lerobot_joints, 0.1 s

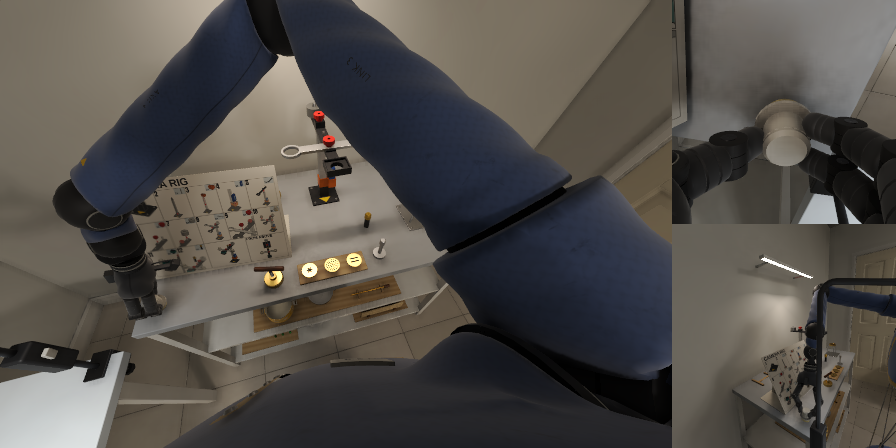R joints 108 -17 -113 104 -41 3 22, 451 427 54, -5 31 -95, -98 -18 0, 25, tips 0 -25 175, 15 23 177, -15 22 178. Torso joints 631. Base. Camera 130 -16 660, 61 -14 -78, -22 -98 0
{"j1.pos": 108.2, "j2.pos": -16.6, "j3.pos": -113.2, "j4.pos": 104.4, "j5.pos": -41.1, "j6.pos": 3.0, "j7.pos": 21.9, "grip.pos": 16, "thumb_x.pos": 0.0, "thumb_y.pos": -24.9, "thumb_z.pos": 175.4, "index_x.pos": 15.2, "index_y.pos": 22.8, "index_z.pos": 177.0, "middle_x.pos": -15.2, "middle_y.pos": 22.2, "middle_z.pos": 177.7, "t1.pos": 630.7, "forward.pos": 0.0, "left.pos": 0.0, "turn_left.pos": 0.0}

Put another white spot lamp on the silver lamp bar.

{"j1.pos": 110.0, "j2.pos": -14.4, "j3.pos": -111.0, "j4.pos": 106.4, "j5.pos": -42.9, "j6.pos": 3.6, "j7.pos": 25.0, "grip.pos": 7, "thumb_x.pos": 0.0, "thumb_y.pos": -1.4, "thumb_z.pos": 165.7, "index_x.pos": 15.2, "index_y.pos": 5.6, "index_z.pos": 171.1, "middle_x.pos": -15.2, "middle_y.pos": 0.4, "middle_z.pos": 168.8, "t1.pos": 630.9, "forward.pos": 0.0, "left.pos": 0.0, "turn_left.pos": 0.0}
